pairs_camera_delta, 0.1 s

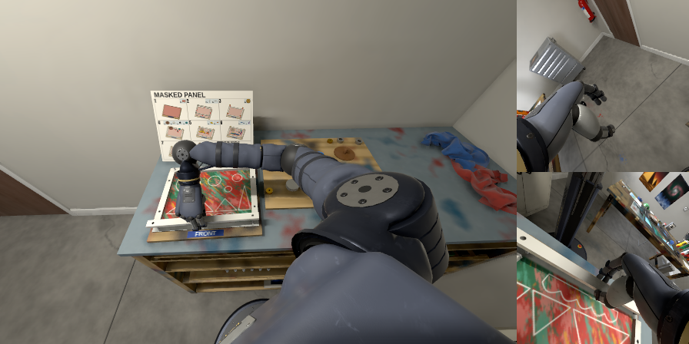R -179 153 603, 1 65 76, 6 76 -65, 18, tips 14 29 124, 23 62 125, 6 62 125, -10 43 56, -22 41 51. L -634 225 219, 7 67 74, 97 11 -20, 52, tips 15 -13 124, 24 -80 125, 6 -80 125, -10 -40 66, -21 -40 59. Base. Head -46 49. Camera 1497, 0 -66 -75

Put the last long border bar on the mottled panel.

R: position x=+0 y=+0 z=+0 grip=-15 thumb thumb_x=+2 thumb_y=+10 thumb_z=-2 index index_x=-1 index_y=-5 index_z=-2 middle middle_x=+0 middle_y=-5 middle_z=-2 ring ring_x=+0 ring_y=+0 ring_z=+0 little little_x=+0 little_y=+0 little_z=+0 | L: position x=+0 y=+0 z=+0 grip=-1 thumb thumb_x=+0 thumb_y=+0 thumb_z=+0 index index_x=+0 index_y=+0 index_z=+0 ring ring_x=+0 ring_y=+0 ring_z=+0 little little_x=+0 little_y=+0 little_z=+0 | head pan=+0.1 tilt=+0.0
